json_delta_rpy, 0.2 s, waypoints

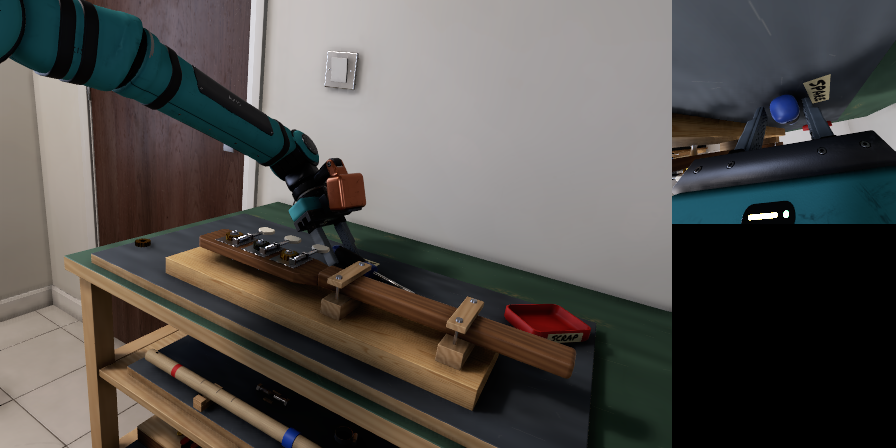R 757 -264 36, -18 -68 -71, 97 -26 0, 50. Camera 66 -582 335, 86 42 -30, 47 -88 11

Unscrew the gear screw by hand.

{"arm": {"position": {"x": 1.1, "y": 3.5, "z": 14.5}}}
